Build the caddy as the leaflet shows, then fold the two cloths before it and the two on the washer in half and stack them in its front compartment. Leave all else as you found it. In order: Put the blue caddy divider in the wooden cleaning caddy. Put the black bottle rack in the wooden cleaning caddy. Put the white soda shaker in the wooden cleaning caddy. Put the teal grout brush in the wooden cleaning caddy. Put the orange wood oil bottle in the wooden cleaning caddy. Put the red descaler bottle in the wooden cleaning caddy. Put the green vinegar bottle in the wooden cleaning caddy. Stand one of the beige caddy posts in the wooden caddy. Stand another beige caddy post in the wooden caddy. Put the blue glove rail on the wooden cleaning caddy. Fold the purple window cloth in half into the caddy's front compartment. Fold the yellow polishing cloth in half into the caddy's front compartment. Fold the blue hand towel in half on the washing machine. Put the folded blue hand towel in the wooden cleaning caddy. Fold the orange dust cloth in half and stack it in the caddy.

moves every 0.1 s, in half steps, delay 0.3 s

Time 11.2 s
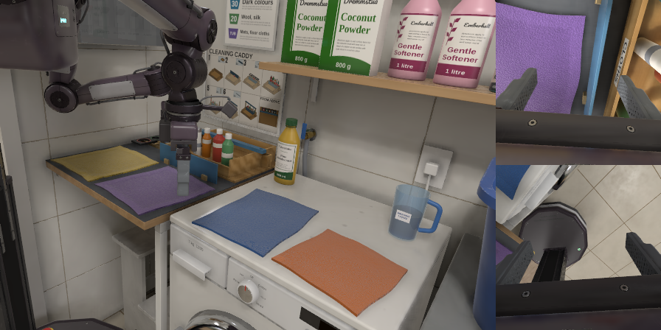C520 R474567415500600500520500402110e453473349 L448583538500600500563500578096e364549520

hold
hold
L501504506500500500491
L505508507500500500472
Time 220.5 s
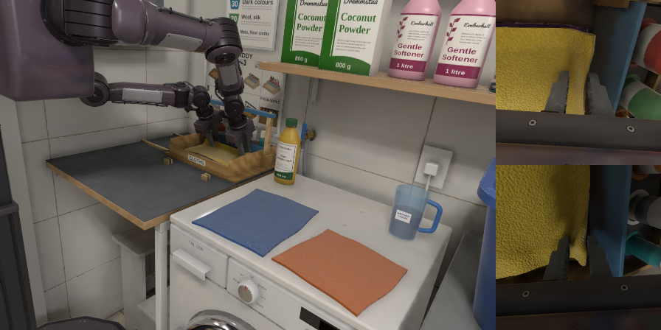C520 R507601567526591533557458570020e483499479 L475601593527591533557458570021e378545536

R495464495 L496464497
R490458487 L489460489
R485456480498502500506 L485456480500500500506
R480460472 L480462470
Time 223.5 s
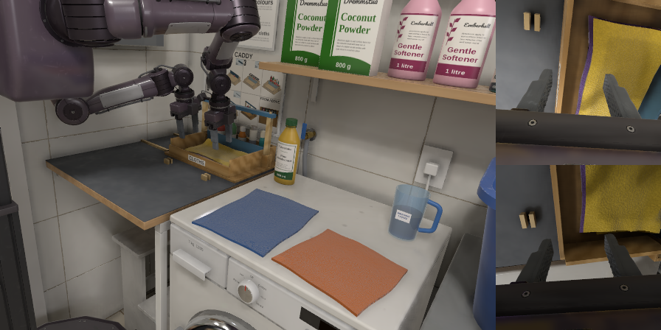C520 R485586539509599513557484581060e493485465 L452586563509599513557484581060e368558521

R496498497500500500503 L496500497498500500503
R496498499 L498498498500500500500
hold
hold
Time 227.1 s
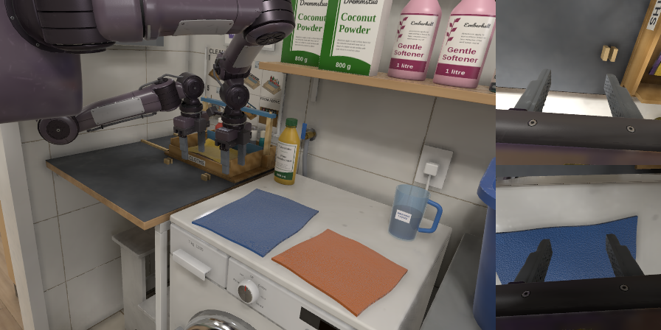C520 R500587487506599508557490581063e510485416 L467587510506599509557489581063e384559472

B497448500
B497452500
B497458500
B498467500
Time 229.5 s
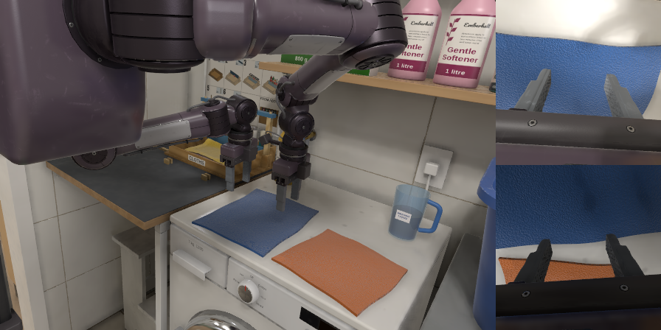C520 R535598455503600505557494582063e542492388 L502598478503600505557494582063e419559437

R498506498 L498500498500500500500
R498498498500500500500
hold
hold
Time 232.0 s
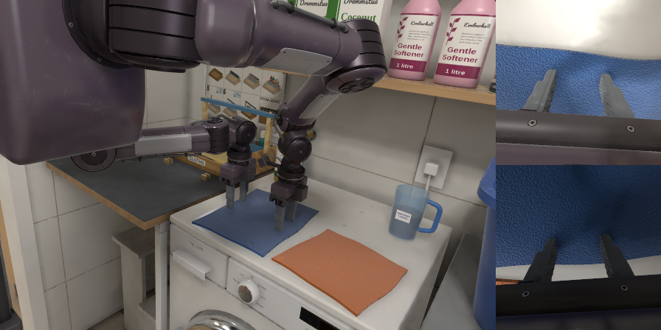C520 R534610455501600502557498582049e540499391 L502610478502600503557497582050e419559436

hold
R496498499500500500494 L498500500500500500494
L498504500
R498500498500500500493 L498506500500500500494
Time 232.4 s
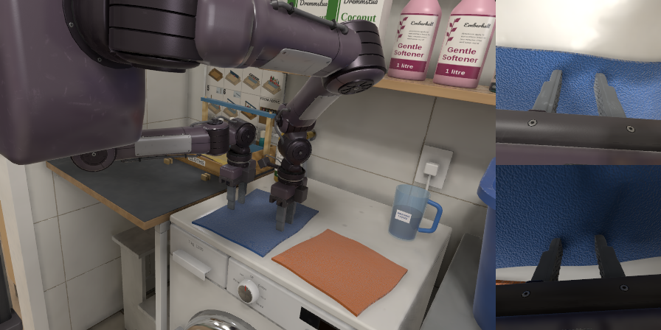C520 R535611455502600502557498582037e539499391 L502610478502600503557497582037e419559436

hold
R498500498500500500494 L498500498500500498494
R498502500 L498502498
L498504498
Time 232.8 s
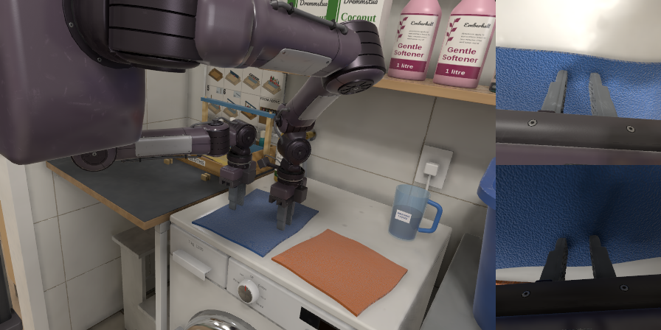C520 R534611454501600502557498582024e539500391 L502612478501600502557497582025e420559436

R498502498 L498506500
R498504498
hold
R498504498
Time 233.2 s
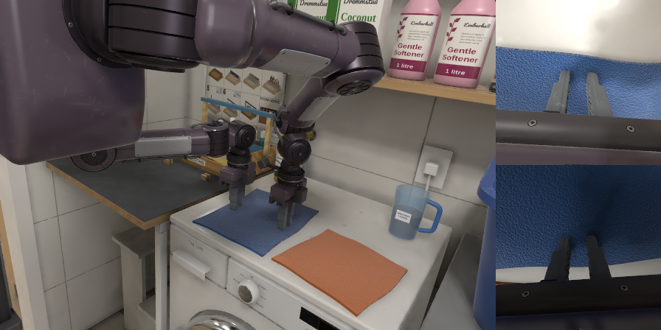C520 R534611455501600502557498582018e539500392 L502612478502600502557497582019e420559436

hold
R498504498 L496506499
hold
R498506498
hold
R498504498
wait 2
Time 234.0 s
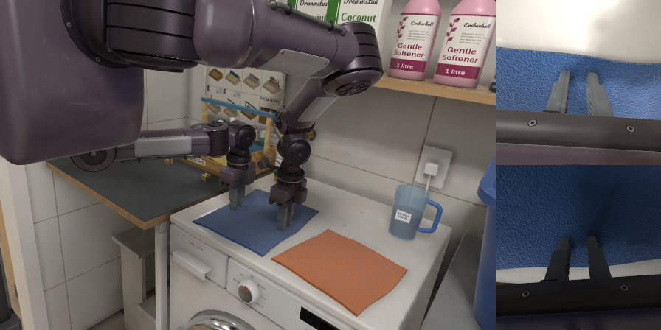C520 R534612455501600502557498582018e539500392 L502612478502600502557497582019e420559436

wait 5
L498508500
hold
L496506499
R498506498
hold
hold
hold
R498504498
hold
hold
R498506498
hold
hold
R498504498 L498508498
hold
hold
R498506498
L496506499
hold
hold
hold
hold
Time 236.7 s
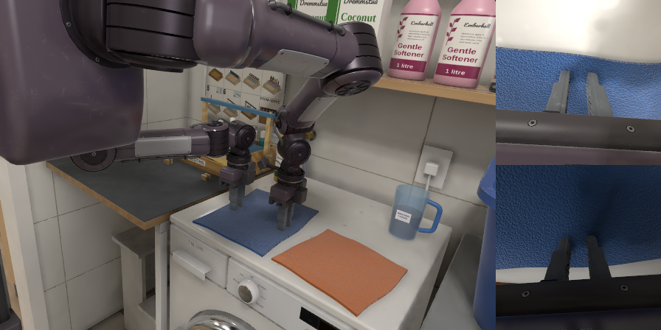C520 R534612455501600502557498582018e539500392 L502612478502600502557497582019e420559436

R498504498 L498508498
hold
R498506498
hold
L496506499
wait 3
R498506498500500500491 L498508498500500502490
R498506498500500500491 L498508498500500502490
R498506498500500500491 L496506499500500500490
hold
L498506500500500500503
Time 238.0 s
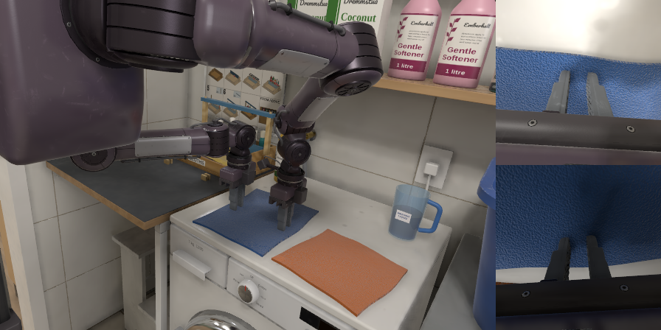C520 R534612455501600502557498582018e539500392 L502612478502600503557497582019e420559436

hold
R498506498500500500497 L496508501500500500495
hold
R500506498500500500503 L496506501
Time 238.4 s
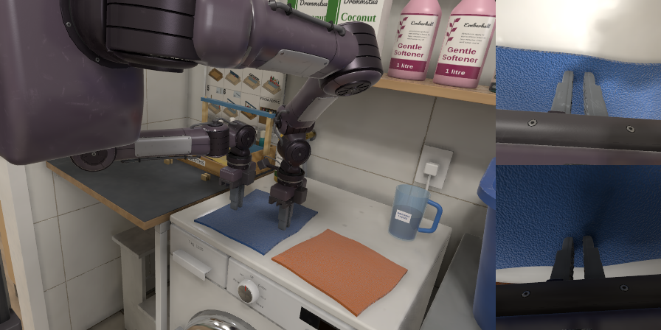C520 R534612455501600502557498582010e539500392 L502612478502600502558497582012e420559436

hold
hold
L498506500500500500503
R498506498500500500495 L498506500500500500495
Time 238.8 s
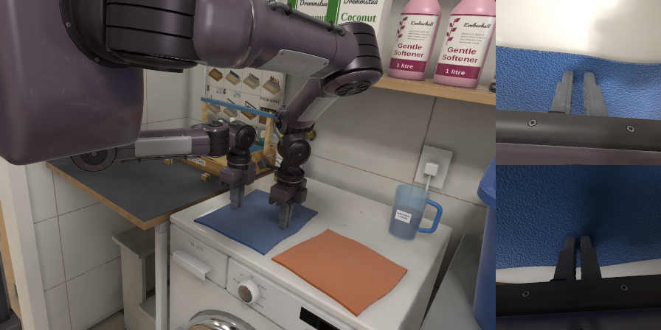C520 R534612455501600502557498582005e539500392 L502612478502600502558497582012e420559436

hold
hold
hold
hold
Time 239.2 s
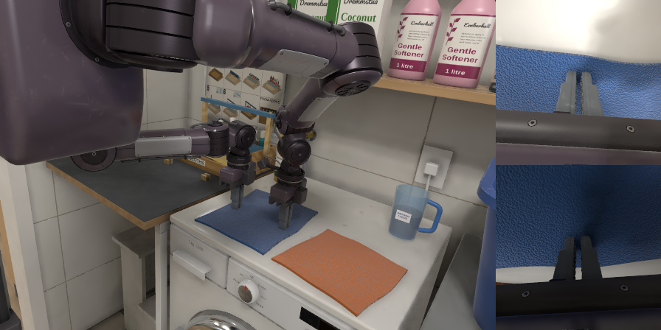C520 R534612455501600502557498582006e539500392 L502612478502600502558497582005e420559436

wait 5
R500500498 L496502499
R500494498 L496496499
R498488498 L496488501
R498482498 L496484501
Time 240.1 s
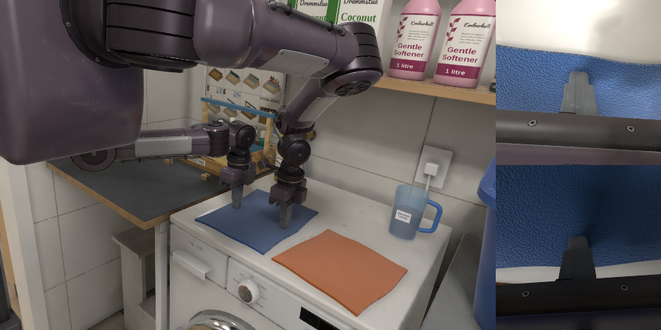C520 R534612455501600502557498582000e539500392 L502612478502600502558497582000e420559436

L498488498
hold
R498498498 L498498498
hold
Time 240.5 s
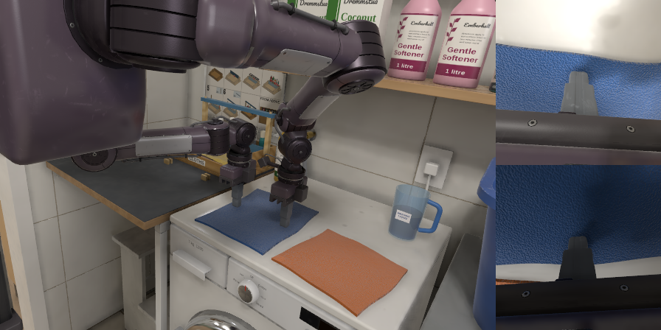C520 R535610455501600502557498582000e540499391 L502610478502600502558497582000e419559436

hold
R496498501 L496498501
R493498505500498500500 L490498503500498500500 B500500497
R487498512500496500500 L485500508500496500500 B500500492
R482498516500496500500 L479500513500496500500 B500500488
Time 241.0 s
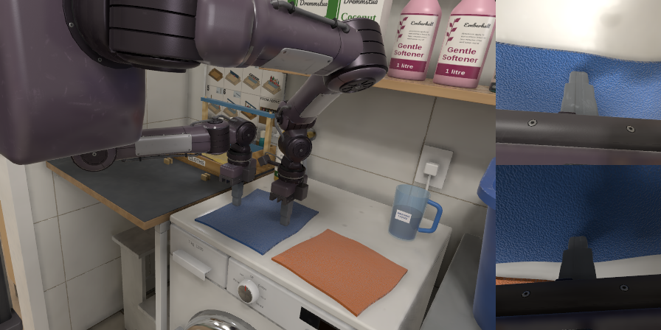C520 R535609455501600502557498582000e540499391 L502609478502600502558497582000e419559436

R479498521500494500500 L474498516500494500500 B500500485
R477500525500492500500 L470498518500492500500 B500500482
R475500527500492500500 L470500518500492500500 B500500481
R475498527500492500500 L470500518500492500500 B500500481
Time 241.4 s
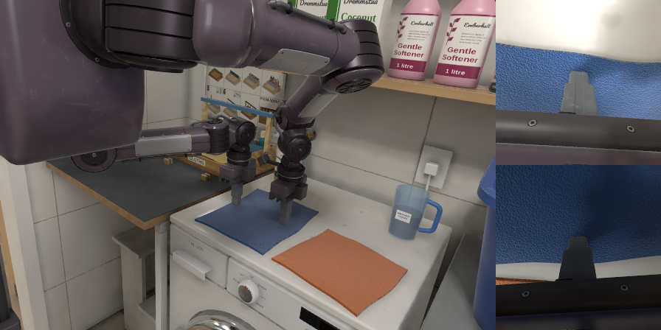C520 R534609455501600502557498582000e539499391 L501609478502600502557497582000e419560436

R477498525500494498500 L470498518500494500500 B500500482
R479498523500494498500 L474498516500494500500 B500500484
R482498518502494500500 L479500513500494500500 B500500487
R487500510 L485500508 B500500491
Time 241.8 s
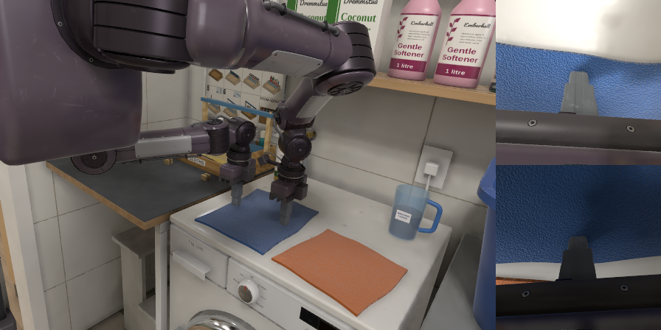C520 R534609455501600502557498582000e536500390 L502610478502600502557497582000e419561437

R494500503 L492498503
hold
hold
R498498498
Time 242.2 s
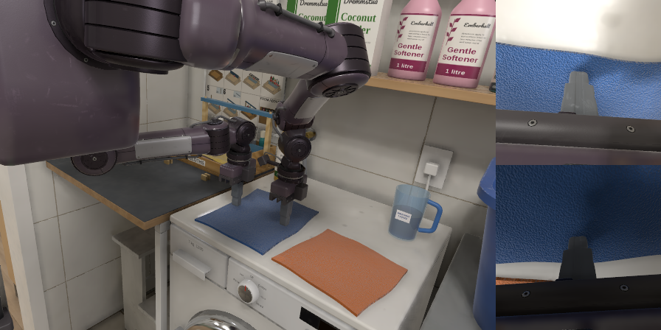C520 R534609455501600502557497582000e533501389 L502609478502600502558497582000e419562437

hold
hold
R504496499498504500540 L506496503498504502540
R508496501496508503540 L511494509497506504540
R504498501496506503540 L509496507496504503540
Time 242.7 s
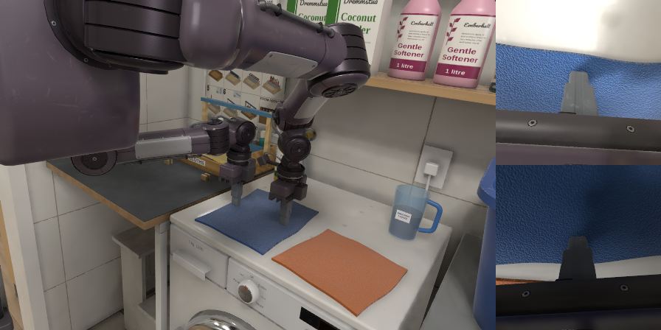C520 R534609455501600502557497582000e533501389 L502609478502600502558497582000e419562437

R500500498498502500540 L502498502498502500540
R500504498500500500540 L498504498500500500540
R500510498500500500540 L498510498502500500540
R498510498500500500540 L498512500500500500533
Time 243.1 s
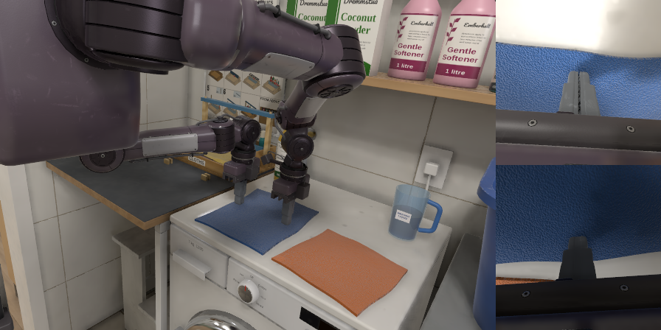C520 R536609456500600500560500580000e532502391 L504609479500600500560500580008e423561438

R498506498500500500529 L498508500
hold
R498500498
hold
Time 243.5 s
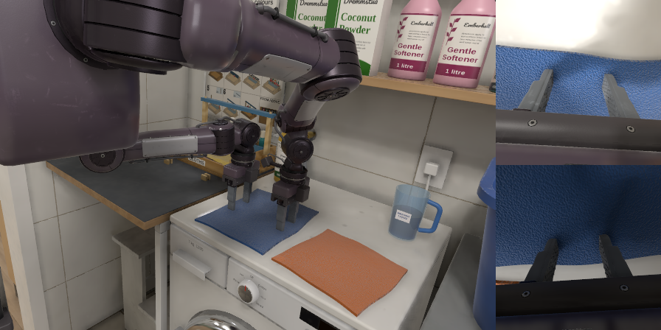C520 R536611455500600500560500580055e531503391 L504611480500600500560500580062e423561438

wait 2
R500502498 L498502498
L498506498
R497502496 L498506498
R497504496 L498508498
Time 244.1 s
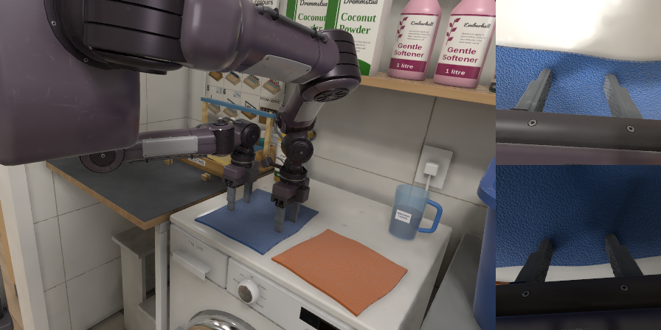C520 R536611456500600500560500580062e531503391 L504611479500600500560500580062e423561438

hold
R498504498 L498506498
hold
R498506498
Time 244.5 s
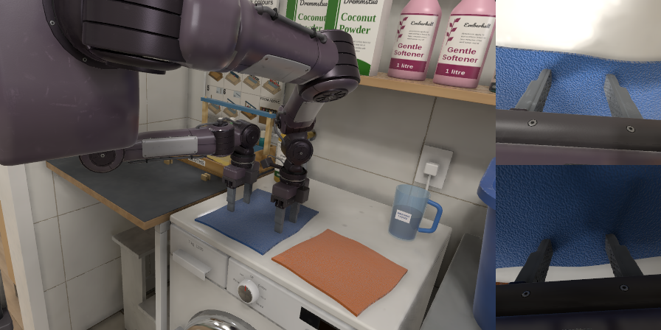C520 R536612455500600500560500580062e531503391 L504612479500600500560500580062e423560438

hold
R498504498500500500490 L498506498500500500492
R498504498500500500490
R498504498500500500490
hold
L498506498500500500490
